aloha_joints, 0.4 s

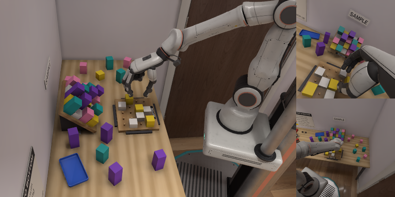R joints 11 -7 135 47 33 -76, 519 35 132, 0 17 -99, 96 26 5, 45, tips 22 33 176, 34 100 178, 9 100 178, -14 57 94, -31 56 84. Torso joints 457. Base. Camera 381 932 892, 8 -75 -66, -97 -20 12
[0.186, -0.124, 2.364, 0.815, 0.579, -1.320, 0.33, 0.022, 0.033, 0.176, 0.034, 0.100, 0.178, 0.009, 0.100, 0.178, -0.014, 0.057, 0.094, -0.031, 0.056, 0.084, 0.457, 0.000, 0.000, 0.000]

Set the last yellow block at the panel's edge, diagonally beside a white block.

[0.187, -0.013, 2.175, 0.487, 0.438, -0.752, 0.33, 0.021, 0.033, 0.176, 0.034, 0.100, 0.178, 0.009, 0.100, 0.178, -0.014, 0.057, 0.093, -0.030, 0.056, 0.084, 0.457, 0.000, 0.000, 0.000]
